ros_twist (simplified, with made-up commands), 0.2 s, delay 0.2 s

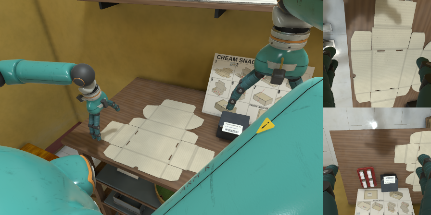R 420 -372 385, 0 0 -100, 0 100 0, 126, tips 0 -75 146, 12 74 147, -12 74 147. L 458 147 149, 21 0 -98, 98 -1 21, 126, tips 0 75 145, 12 -74 147, -12 -74 147. Base. Camera -14 -330 676, 72 36 -59, 42 -91 -4

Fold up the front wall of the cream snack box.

right_twist: {linear: {x: 0.000, y: 0.000, z: 0.000}, angular: {x: 0.00, y: 0.00, z: 0.00}}
right_gripper: {position: 0.126}
right_thumb: {thumb_x: 0.000, thumb_y: 0.000, thumb_z: 0.000}
right_index: {index_x: 0.000, index_y: 0.000, index_z: 0.000}
right_middle: {middle_x: 0.000, middle_y: 0.000, middle_z: 0.000}
left_twist: {linear: {x: -0.009, y: 0.009, z: 0.002}, angular: {x: 0.02, y: 0.04, z: 0.00}}
left_gripper: {position: 0.126}
left_thumb: {thumb_x: 0.000, thumb_y: 0.000, thumb_z: 0.000}
left_index: {index_x: 0.000, index_y: 0.000, index_z: 0.000}
left_middle: {middle_x: 0.000, middle_y: 0.000, middle_z: 0.000}
cmd_vel: {linear: {x: 0.000, y: 0.000}, angular: {z: 0.00}}
